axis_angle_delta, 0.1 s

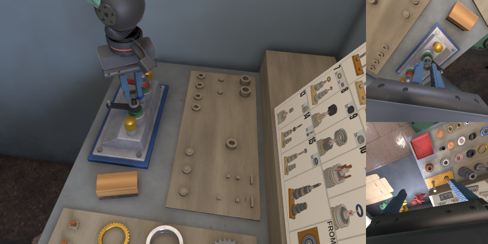R 633 -105 400, 0 0 -100, 0 100 0, 110. L 447 687 149, 0 0 -100, -80 -60 0, 18. Base. Camera 673 251 601, -15 63 -76, 97 26 2

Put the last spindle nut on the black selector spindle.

right position: 0.0 0.0 0.0
left position: 0.1 0.0 -1.4; gripper: 0.0
base: 0.0 0.0 0.0
